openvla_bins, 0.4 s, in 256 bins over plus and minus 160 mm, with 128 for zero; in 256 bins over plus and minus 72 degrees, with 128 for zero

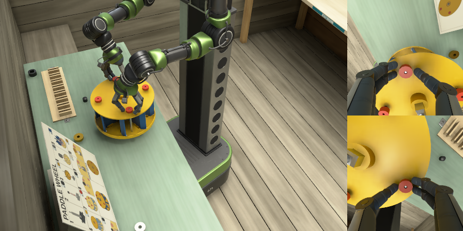R -245 -160 1621, 0 70 71, -88 -34 34, 27, tips 0 -23 145, 12 22 146, -12 22 146. L -173 -26 1489, 3 69 72, -100 -4 7, 33, tips 0 27 145, 12 -23 146, -12 -24 147. Base. Camera 1230, -1 -70 -71

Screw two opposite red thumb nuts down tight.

128 128 129 128 127 127 14 128 133 126 128 125 126 128 125 126 128 129 128 127 126 127 14 128 126 128 128 127 128 128 128 128 128 128 128
